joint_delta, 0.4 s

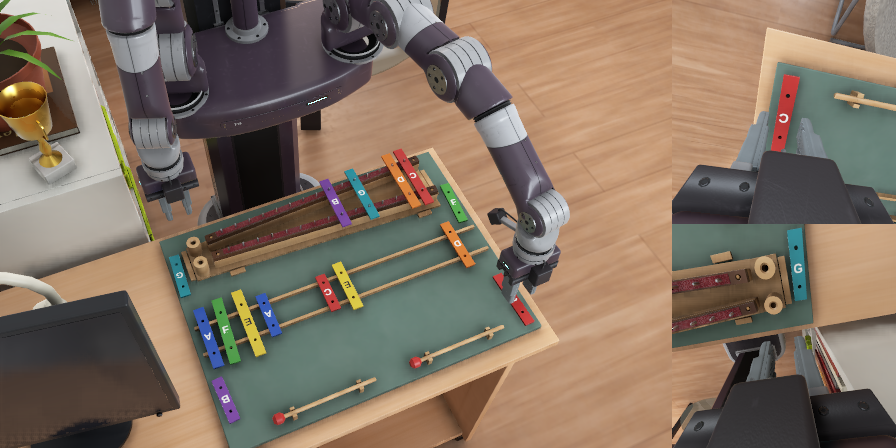R joints 20 0 30 137 0 12 -20, 255 -259 119, 1 0 -100, -1 -100 0, 26. L joints 9 67 9 44 0 54 -8, 635 274 55, 9 1 -100, 2 -100 -1, 36. Torso joints 647. Base. Camera 1063 -299 1189, -51 23 -83, 40 92 1

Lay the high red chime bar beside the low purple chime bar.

L498536503484496483509493 B500500500
